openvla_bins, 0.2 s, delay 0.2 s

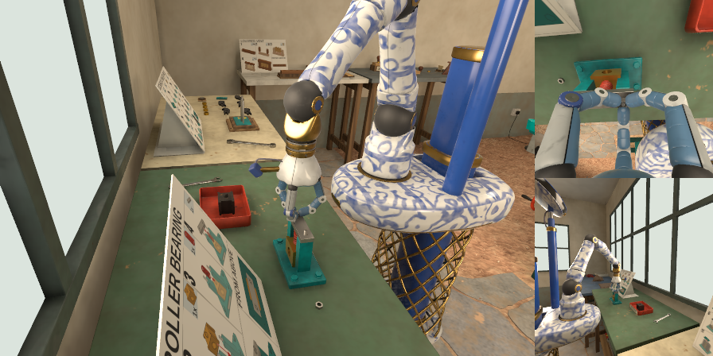R 63 82 720, -2 89 45, 37 -42 83, 9, tips 0 -13 132, 10 6 132, -11 6 133. Base. Camera 508, 2 -89 -46

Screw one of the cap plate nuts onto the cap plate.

128 128 128 129 104 116 25 128 126 128 129 129 128 127 129 128 128 128 128
